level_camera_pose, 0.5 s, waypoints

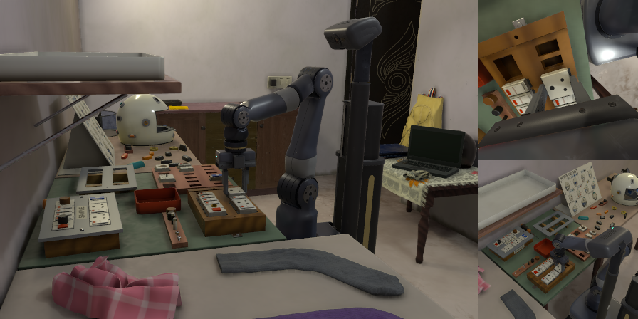R -6 413 1260, 0 100 0, 96 0 28, 48. Base. Camera 462, 0 25 97, 100 -1 0
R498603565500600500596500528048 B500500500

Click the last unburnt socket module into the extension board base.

R498608565500600500596500528038
